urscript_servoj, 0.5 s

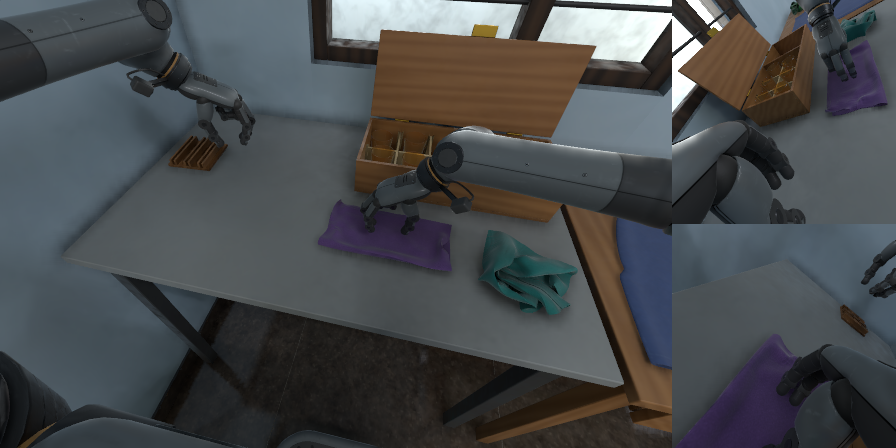R joints 80 53 -82 100 111 -46 -35, 551 -10 33, -1 -1 -100, 3 100 -1, 52, tips 17 12 123, 27 81 124, 6 81 125, -13 40 67. L joints 84 83 -81 84 131 -62 -49, 622 344 156, 0 0 -100, -51 86 0, 31, tips 17 -23 123, 26 -71 125, 6 -71 125, -13 -41 66. Torso joints 536. Base. Head 12 49. Camera 127 16 508, 65 13 -75, 20 -98 0
servoj([1.4029, 0.9228, -1.4397, 1.7490, 1.9407, -0.8025, -0.6134]) # right
rq_move(117) # right
set_thumb([0.017, 0.012, 0.123]) # right
set_index([0.027, 0.081, 0.124]) # right
set_middle([0.006, 0.081, 0.125]) # right
set_ring([-0.013, 0.040, 0.067]) # right
servoj([1.4703, 1.4572, -1.4173, 1.4595, 2.2818, -1.0810, -0.8622]) # left
rq_move(173) # left
set_thumb([0.017, -0.023, 0.123]) # left
set_index([0.026, -0.071, 0.125]) # left
set_middle([0.006, -0.071, 0.125]) # left
set_ring([-0.013, -0.041, 0.066]) # left
set_torso([0.536])
set_base([0.000, 0.000, 0.0000])
set_head([0.2024, 0.8506])

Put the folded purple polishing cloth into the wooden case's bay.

servoj([1.3862, 0.9191, -1.4388, 1.7444, 1.9388, -0.7918, -0.6250]) # right
set_index([0.026, -0.070, 0.125]) # left
set_middle([0.006, -0.070, 0.124]) # left
set_ring([-0.014, -0.041, 0.066]) # left
set_base([0.000, 0.000, -0.0003])
set_head([0.2031, 0.8485])
